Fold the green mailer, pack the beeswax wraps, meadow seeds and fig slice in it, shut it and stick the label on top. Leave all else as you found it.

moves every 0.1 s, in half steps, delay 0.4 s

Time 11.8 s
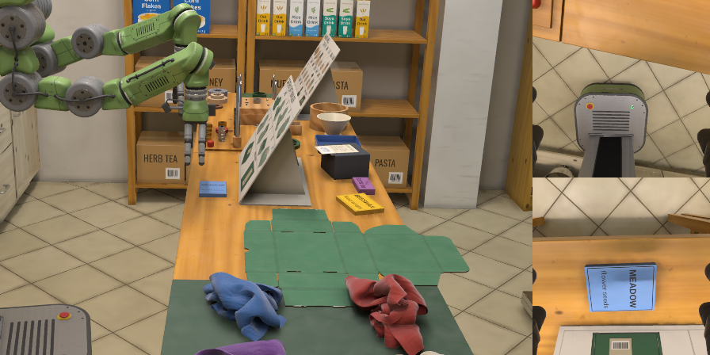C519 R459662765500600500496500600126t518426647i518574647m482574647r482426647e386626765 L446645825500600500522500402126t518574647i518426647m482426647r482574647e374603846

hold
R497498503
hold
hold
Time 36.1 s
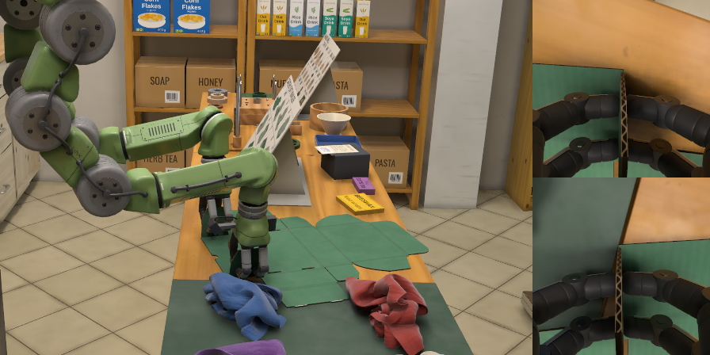C519 R496687632494599515467484593000t518493630i518507630m482507630r482492630e428626593 L476687686506599485467516593000t518507630i518493630m482493630r482507630e397632681

R495498491500492500500 L480500488501494502500
R498500494 L488500494500496500500
hold
R499498498
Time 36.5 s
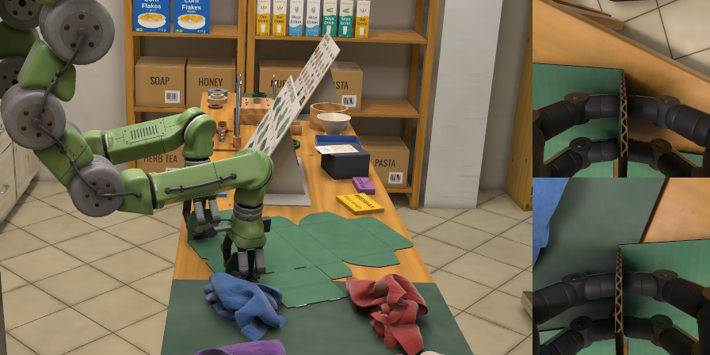C519 R493687629493599514457484589000t518493630i518507630m482507630r482493630e426625592 L468687680507599486457516589000t518507630i518493630m482493630r482507630e387634679

hold
Rt500512492i500479485m500479484r500521486 Lt500489492i500521485m500521485r500479485
Rt500504498i500492496m500492496r500508496 Lt500496498i500508496m500508496r500492496
Rt500499500i500500501m500500501r500500501 Lt500501500i500500501m500500501r500500501
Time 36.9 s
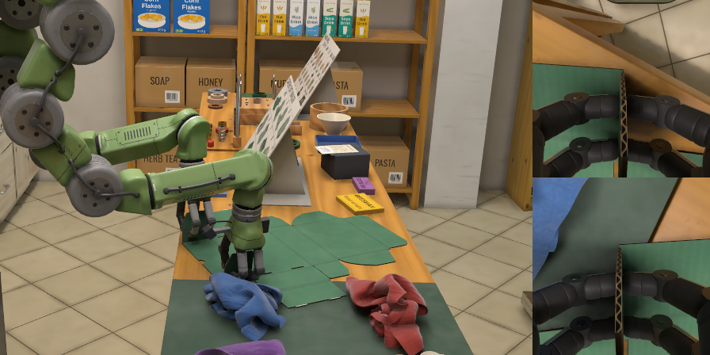C519 R493687629493599514455484588000t518493630i518507630m482507630r482492630e425625592 L466687679508599486455516588000t518507630i518493630m482493630r482507630e385634679

Rt500498500i500501500m500501500r500499500 Li500499500m500499500r500501500
Rt500498499i500502499m500502499r500498499 Lt500502500i500498500m500498500r500502500
Rt500498499i500502499m500502499r500498499 Lt500502499i500498499m500498499r500502499
Rt500495499i500506499m500507499r500495499 Lt500506499i500494499m500494499r500506499
Rt500493500i500508500m500509500r500492500 Lt500508500i500492500m500492500r500508500
Rt500494501m500507500 Lt500506501
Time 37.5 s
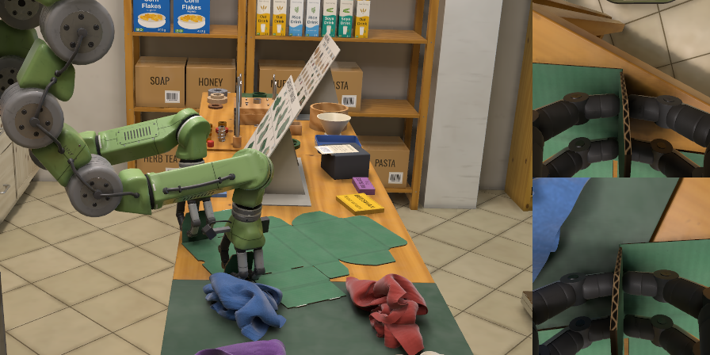C519 R493687628493599514455484588001t518491630i518508631m482508631r482491631e425625592 L466687679508599486455516588001t518509630i518492631m482491631r482508631e385634679

hold
hold
hold
hold
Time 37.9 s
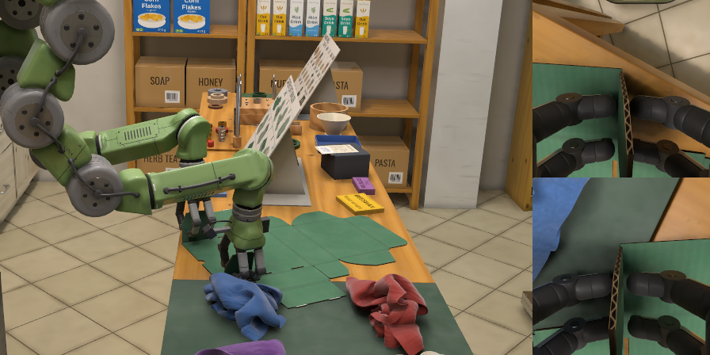C519 R493687628493599514455484588013t518485630i518514630m482515630r482485630e426625592 L466687679507599486455516588015t518516630i518485630m482485630r482515630e386634679

hold
R503496500 L501496502
R523486509 L521486514
R546476522 L543476527
R561470528 L556470537
R567466525 L558466540
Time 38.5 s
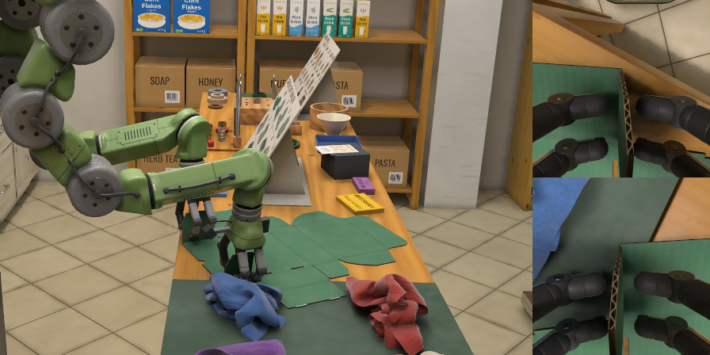C519 R493687628493599514455484588018t518483631i518517630m482517630r482482630e426625592 L466687679507599486455516588019t518517631i518483631m482483631r482517631e386634679

R574462517 L557462551
R582458508 L555458561499500498500
R588456503 L552456571
R591456504503500500500 L552458576499500498500
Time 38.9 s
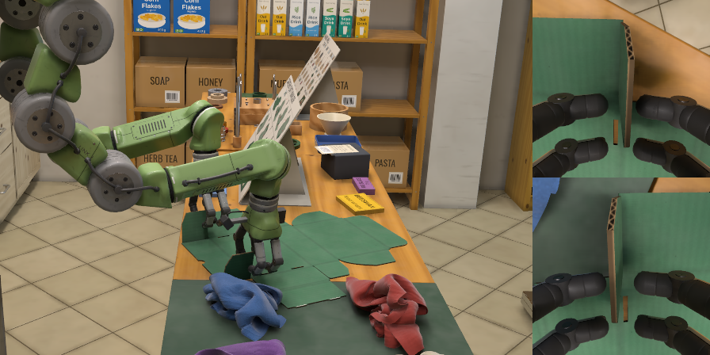C519 R505681633492599514455484588018t518483631i518517630m482517630r482482630e438623596 L477681686507599486455516588019t518517631i518483631m482483631r482517631e397631682

R594470508 L559472576
R597486514 L565486573
R598498519 L571498571
R590504519 L567504564
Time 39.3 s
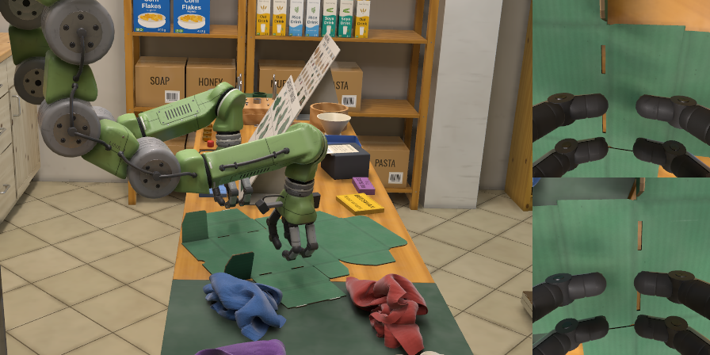C519 R521674634492599514455484588018t518483631i518517630m482517630r482482630e451619600 L488673698508599485455517588019t518517631i518483631m482483631r482517631e408627686

R556502511 L541504541
R518498503
R494498499
hold
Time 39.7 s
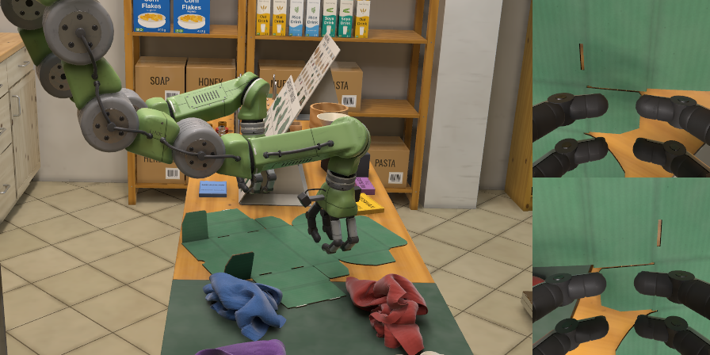C519 R542672637491598515455482587018t518483631i518517630m482517630r482482630e471610605 L502671714507598484455517588019t518517631i518483631m482483631r482517631e423618695

hold
L500500500
R501502502 L504502502
R501504502 L504502502
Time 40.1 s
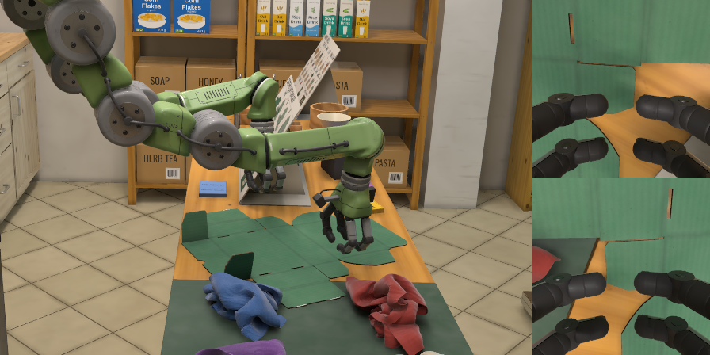C519 R547672638492598515455483588018t518483631i518517630m482517630r482482630e477606607 L506672717508599485455517588019t518517631i518483631m482483631r482517631e428613698

hold
hold
hold
R496532498499500498500 L496532498
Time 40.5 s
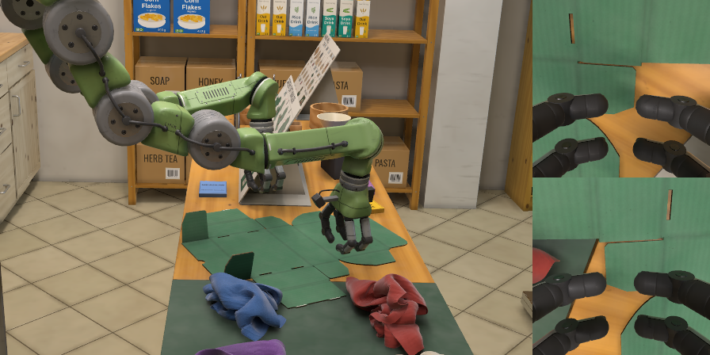C519 R547672639492598515455483588018t518483631i518517630m482517630r482482630e477606607 L506672717508599485455517588019t518517631i518483631m482483631r482517631e429613698

R497566500 L497568500501500502500
R497576500497502500500 L500578500
R500562500 L503564500503500500500
R497548500 L499548498
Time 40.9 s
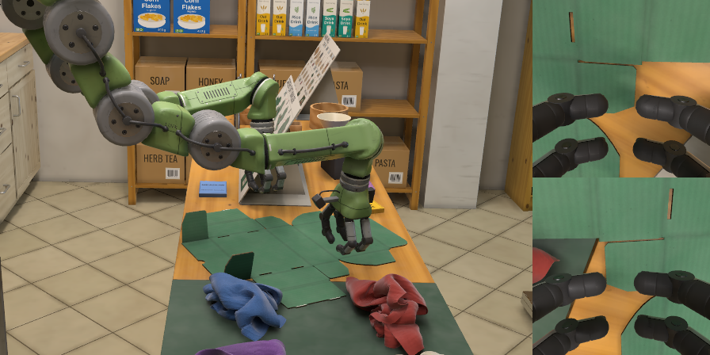C519 R547673639492599515455483588018t518483631i518517630m482517630r482482630e477606607 L506672717508599485455517588019t518517631i518483631m482483631r482517631e429613698

R496532501 L497532497
R493514503 L498514494
R489506506r500500501 L499504493
R489506509 L500502490
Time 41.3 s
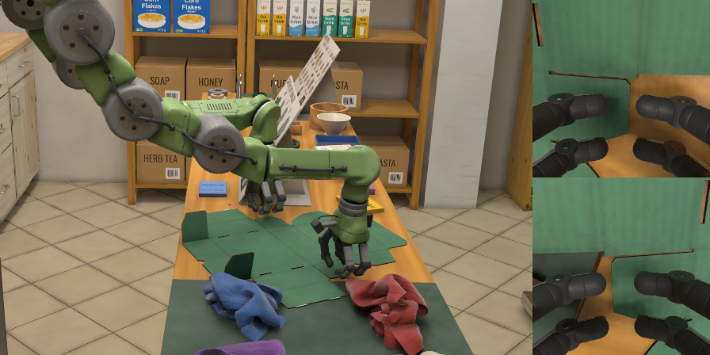C519 R547688638492599514456484588018t518483631i518517630m482517630r482482630e479608608 L507688717506599486455515588019t518517631i518483631m482483631r482517631e431613699

R490506510 L502502490
R490504510t500499502r500500502 L502502490
R489504509 L502502490
R491502508500498500500 L502498490
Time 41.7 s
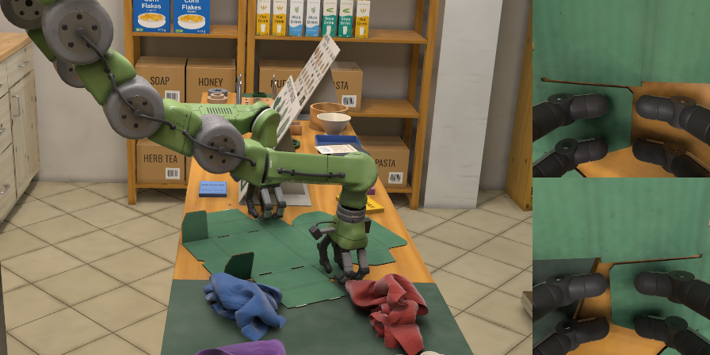C519 R547690639493599514455485588017t518483630i518517630m482517630r482483630e480609608 L507690716507599487455515588018t518517630i518483631m482483631r482517630e431613698

R491498508497498500500t500502501 L502494493501500502500
R491490508497500500500 L502488493t500497500
R491484508496500498500 L501480492504500502500t500496499r500497499
R491476508495500497500t500505498r500505498 L500472490507500502500t500495498r500496498
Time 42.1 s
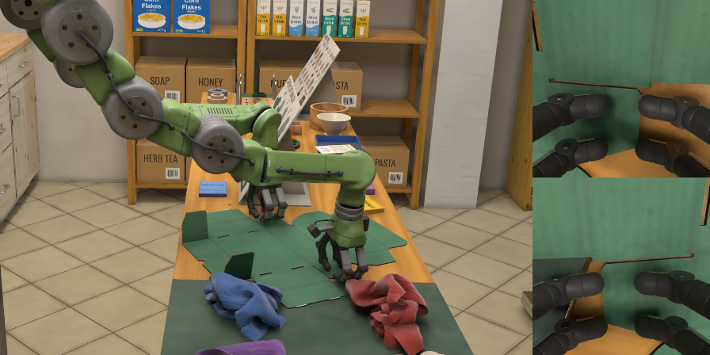C519 R546690641494599513455486588020t518481631i518517630m482517630r482481631e479609609 L508690715507599487455515588021t518520631i518483631m482483631r482520631e432613698

R488470510495500497500t500506497 L501468486508500504500t500494498r500495498
R485464517496500498500r500507497e494488512 L505464481t500493497r500494497e512490496
R483462524t500507496r500507496 L508462475r500493497
R481464531t500508496r500508496 L512464470t500492496
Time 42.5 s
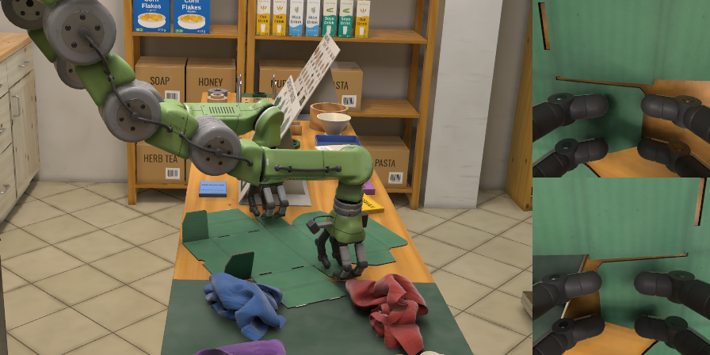C519 R546688641495599510455489588022t518479633i518517630m482517630r482479633e477610609 L508688715505599490455512588022t518521633i518483631m482483631r482521632e432613697

R478470536t500508496 L515468465t500495498i500501500m500501500r500495498
R474480541t500503498i500498499m500498499r500504498 L518476459i500504498m500504498r500496498
R471488544t500501500i500495498m500494498r500504499 L520484455t500498500i500506497m500506497r500497499
R471494544t500500501i500494498 L520492455t500498500r500497499
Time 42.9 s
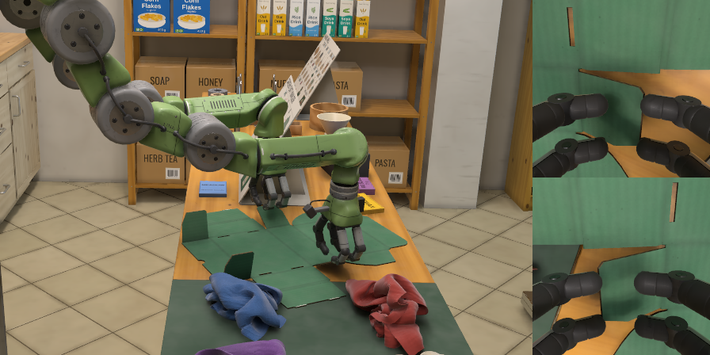C519 R544679644498600507455492589019t518481631i518517630m482517630r482481631e474608611 L510679711504600493455508589020t518519631i518483631m482483631r482518630e433612694

R474500541t500501501i500495498m500495498r500503500 L519498456497500500500r500497500
R480504526503500503500t500500502i500499499m500499499r500501501 L511500473i500500501m500500501r500499501
Rt500498503i500502501m500501501r500499502 L503502487t500501502i500498501m500498501r500501502
Ri500503501m500503501 Lt500502502i500497501m500497501r500502502
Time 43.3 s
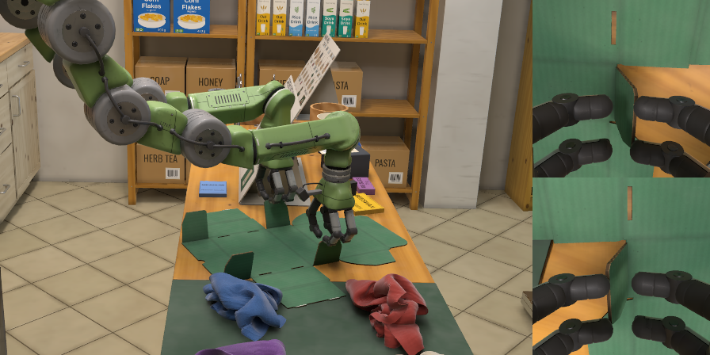C519 R541674652497600507455492589012t518486627i518514629m482514629r482486627e473608614 L513674704504600493455508589012t518515628i518487629m482487629r482514628e435610692

Rt500496503i500503501m500503501r500497502 Li500497501m500497501r500503502
R494506502i500503501m500503501r500496503 L497504497t500503502
R487510516503500503500 L505508483496500498500i500498501m500498501r500503502
R478516530505500503500 L512512470495500497500r500503502
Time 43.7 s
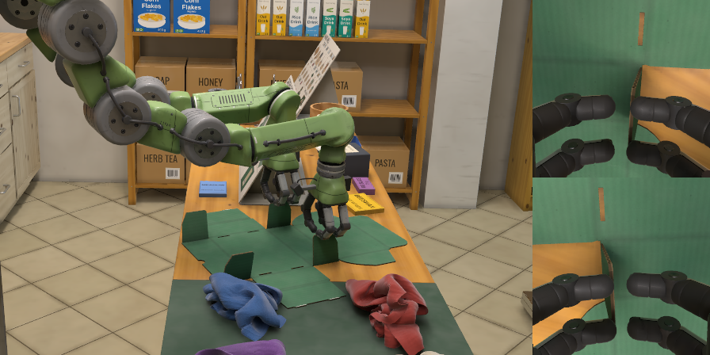C519 R538674656496600508455491589008t518488627i518512629m482512629r482488627e472608616 L516674699504600492455509589010t518513628i518487629m482487629r482512628e437609690

R478526533507500505500t500497503 L513522466492500496500
R481534528507500505500 L513532469492500496500
R488532523508500504500t500498501i500502501m500502501r500497501 L508538478492500496500
R489534514508500504500r500498501 L504532486493500495500t500501501i500498500m500499500r500503501
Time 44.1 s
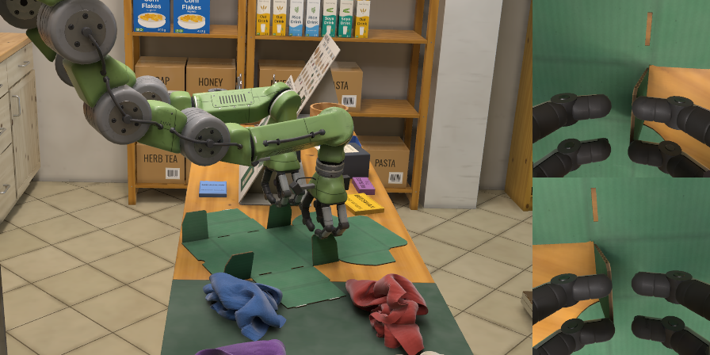C519 R536674660495599510455489589012t518487628i518515630m482515630r482487628e471608617 L517674696506599490455512588014t518514628i518485630m482484630r482513628e438608689

R491532505507500502500r500498501 L498532494495500497500m500499501
R494526499r500498501 L496528498i500499501
R497522497 L496522501497500497500r500501501
R499520496 L494520502
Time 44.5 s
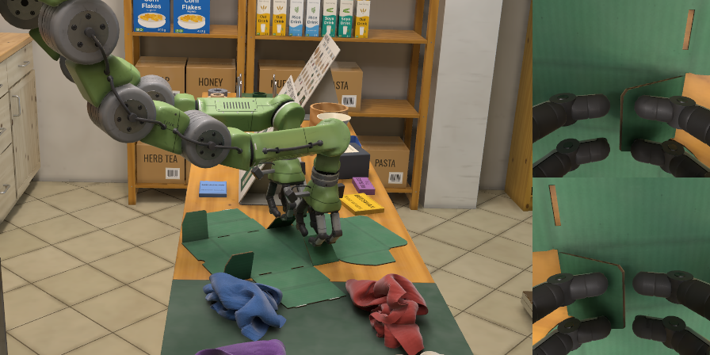C519 R534681664492599514455484588017t518483630i518516630m482516630r482484630e471609618 L520681691507599485455516588016t518516630i518484630m482484630r482516630e439608688

R499512496 Lt500501501m500501499
R501498494i500497499 L494500505i500502499m500502498
R503462487m500497498r500499501 L492462512i500503498m500503498
R508426478i500496498m500496498 L486426521503500500500m500504498
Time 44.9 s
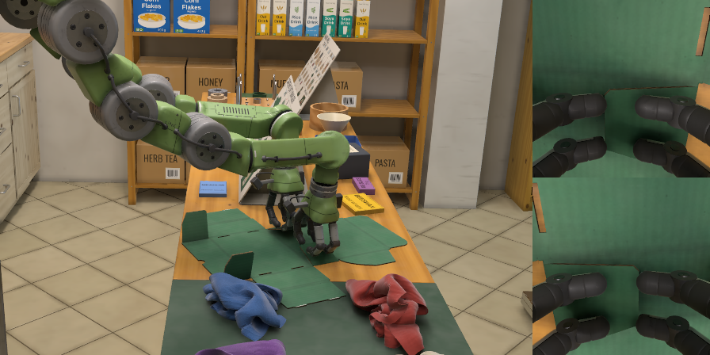C519 R533687665491598516455481588020t518483630i518519631m482519631r482483630e472610618 L520686691509598483456519587019t518516630i518481631m482481632r482517630e440607688

R510406468499500498500i500495498r500501500 L479406528i500504498
R508408460i500498499 L468410531503500503500i500501500m500501500
R505432439497500500500i500500501m500500501 L450432540
R503456418i500501501 L434456551
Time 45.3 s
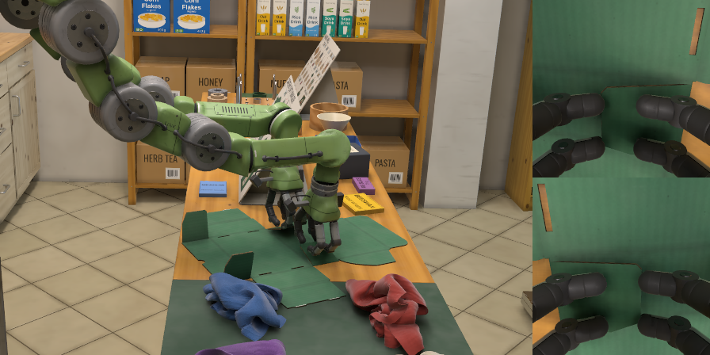C519 R534683664492598517455481588020t518483630i518519631m482519631r482482631e472611617 L520682692509598483455519587020t518517631i518481631m482481631r482518631e439608689

R500476405m500501500 L422476556
R496484400 L416486555m500499500
R490494400 L412496551
R488502399 L411502549
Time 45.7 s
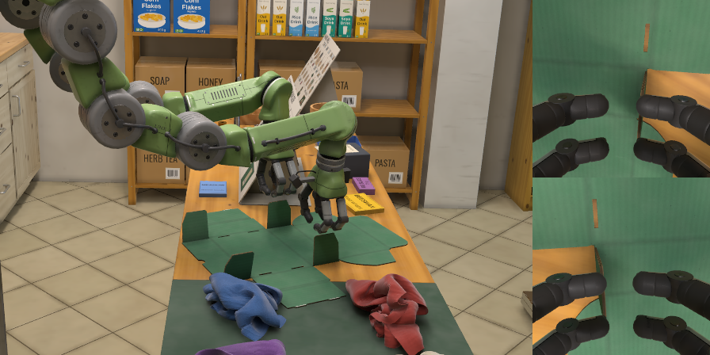C519 R536667653493598516455483588017t518483630i518516630m482517631r482483631e470609613 L512667700509598485455518588018t518518631i518483630m482483630r482518631e433612691

R488508399 L410508548
R487512402e483500463 L411514549e468514505
R490524405 L415524548e447526505
R493534415 L424532543e452526501
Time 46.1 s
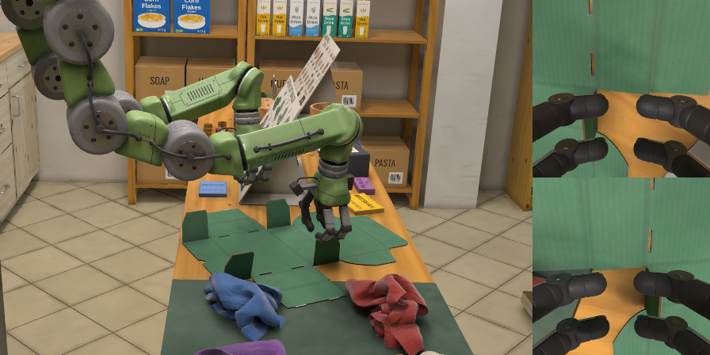C519 R535665633493598516455483588017t518483630i518517631m482517630r482483631e466611603 L495665711509598485455518588018t518517631i518483630m482483630r482518631e420619694

R494526448 L452526526e472516500
R498506481 L483508511e494502502
Le503498503
hold
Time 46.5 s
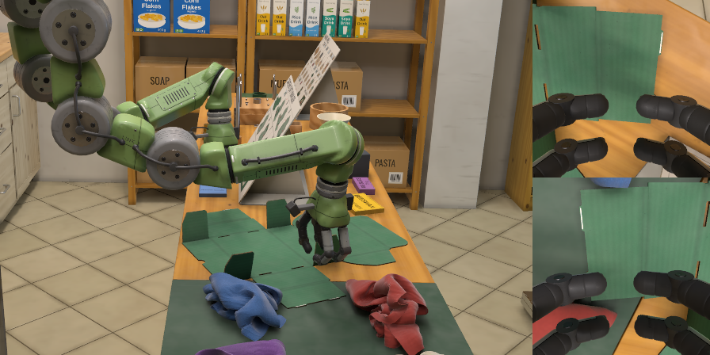C519 R533670611492598516455482588017t518483630i518517631m482517630r482483631e461613594 L476670722508598484455518588018t518517631i518483630m482483630r482518631e405626695

hold
hold
R497496500 L494498499
R497494500 L494496499
